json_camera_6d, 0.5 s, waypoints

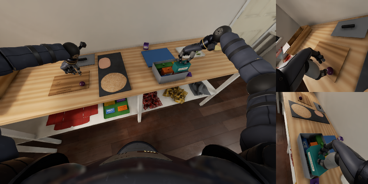R 322 -214 646, -1 58 82, -85 -44 30, 13, tips 15 34 124, 23 62 125, 7 63 125, -10 43 56, -22 42 51. L -423 -133 638, 0 56 83, 95 25 -17, 26, tips 15 -26 124, 23 -67 126, 7 -68 126, -10 -40 66, -21 -39 59. Base. Camera 572, 0 -57 -82
{"right": {"position": [0.322, -0.214, 0.646], "rotation": [-0.532, 0.690, -0.491, -0.847, -0.439, 0.300], "gripper": 0.013, "thumb": [0.015, 0.034, 0.124], "index": [0.023, 0.062, 0.125], "middle": [0.007, 0.063, 0.125], "ring": [-0.010, 0.043, 0.056], "little": [-0.022, 0.042, 0.051]}, "left": {"position": [-0.423, -0.133, 0.638], "rotation": [0.302, -0.792, 0.530, 0.953, 0.252, -0.166], "gripper": 0.026, "thumb": [0.015, -0.026, 0.124], "index": [0.023, -0.067, 0.126], "middle": [0.007, -0.068, 0.126], "ring": [-0.010, -0.040, 0.066], "little": [-0.021, -0.039, 0.059]}, "base": [0.000, 0.000, 0.000]}

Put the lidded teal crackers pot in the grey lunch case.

{"right": {"position": [0.331, -0.190, 0.674], "rotation": [-0.525, 0.686, -0.503, -0.851, -0.435, 0.295], "gripper": 0.000, "thumb": [0.017, 0.044, 0.122], "index": [0.022, 0.055, 0.123], "middle": [0.007, 0.060, 0.124], "ring": [-0.011, 0.042, 0.056], "little": [-0.022, 0.042, 0.050]}, "left": {"position": [-0.423, -0.133, 0.638], "rotation": [0.302, -0.792, 0.530, 0.953, 0.252, -0.167], "gripper": 0.027, "thumb": [0.015, -0.027, 0.124], "index": [0.023, -0.067, 0.126], "middle": [0.007, -0.068, 0.126], "ring": [-0.010, -0.040, 0.066], "little": [-0.021, -0.039, 0.059]}, "base": [0.000, 0.000, 0.000]}
